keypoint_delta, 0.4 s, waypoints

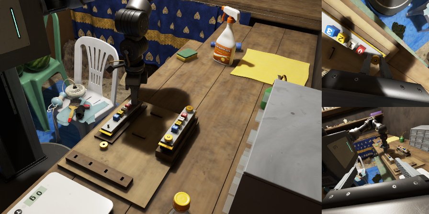R -498 323 443, 61 20 77, 78 2 -63, 110. L -69 595 807, 0 100 0, 6 0 100, 23. Camera 655, 3 61 79, 100 -5 0

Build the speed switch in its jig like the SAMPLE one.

R500500500 L500499500465500506534500495
